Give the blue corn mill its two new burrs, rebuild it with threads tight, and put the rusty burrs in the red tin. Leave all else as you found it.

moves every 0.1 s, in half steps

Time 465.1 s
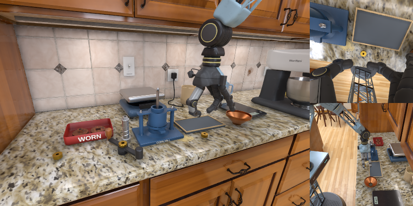C518 R545559385500600500590500544037t500465661i530623658m500526659r470623658e597403328

R518572498502554499500t500503497i500502499m500504502
R510562499502540499500m500502501
R504548499502526499500
R501526502500514500500
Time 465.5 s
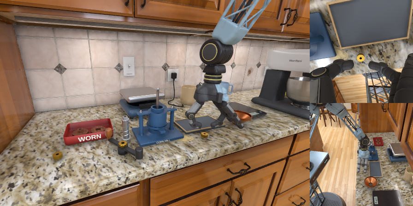C518 R547572385500600500599500514037t500468658i530625657m500529660r470625657e589408333

R502510499
hold
hold
hold
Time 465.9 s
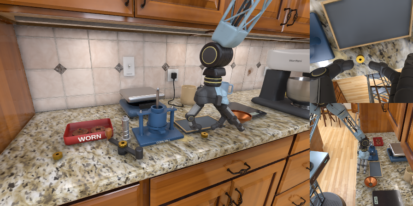C518 R548573385500600500599500512038t500468658i530625657m500529660r470625657e588409333

hold
hold
R499500503
hold
hold
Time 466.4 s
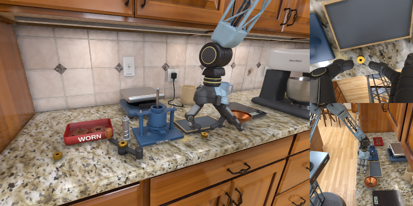C518 R547573385500600500599500513038t500468658i530625657m500529660r470625657e588409333

hold
R501510497
R501522496
R499528498
R499528498
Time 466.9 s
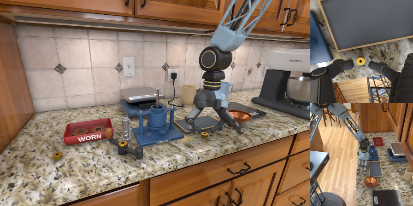C518 R547577384500600500599500513038t500468658i530625657m500529660r470625657e586410335

R500524500503502501500
R502518499
R502512499500500500500
R500508500
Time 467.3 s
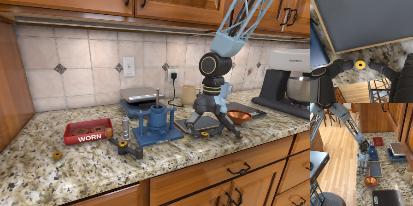C518 R547581384500600500599500512038t500468658i530624657m500529660r470625657e584412337

hold
hold
Rt500502500m500499500
Rt500505500m500495500
Rt500509500m500492500
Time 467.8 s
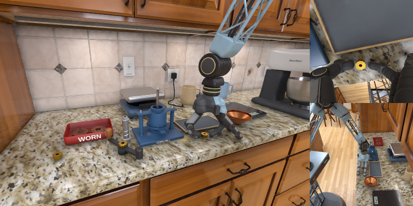C518 R547581384500600500599500512033t500470658i530624657m500527660r470625657e584413338

Rt500501500m500499500
Rt500502499i500499501m500497499r500498502
Rt500503498i500495504m500494497r500493506
Rt500505498i500491508m500491497
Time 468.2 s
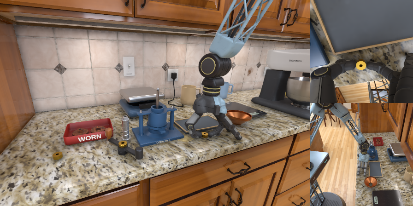C518 R547581384500600500599500512024t500474657i530622660m500521658r470622660e584413338

R500496500t500505498i500492507r500492506
R500490500t500506498i500492506m500494498r500492506
R500482500i500492506m500494498r500492506
R500472500501498502500i500492505m500493498r500492506e522484491
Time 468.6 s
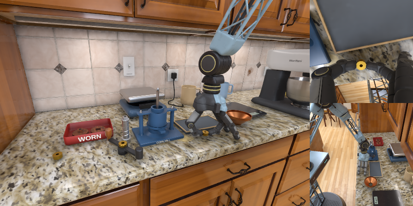C518 R547579384500600500599500512021t500476657i530610669m500521659r470613666e585412336

R500456500501488502500i500497502m500492497r500492505
R498438501500476500500t500505499r500492505
R489420499500460500500t500506499i500503498m500491497r500492505
R481408500500448500500r500492505
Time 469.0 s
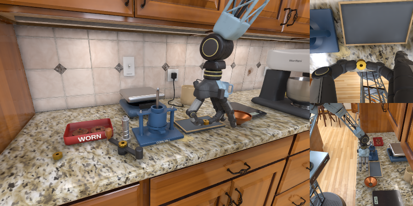C518 R546565384500600501594500534021t500476657i530605672m500521659r470604672e592406331

R475406500499440498500
R468412498499436498500
R459420497497434499500
R455426498497434499500
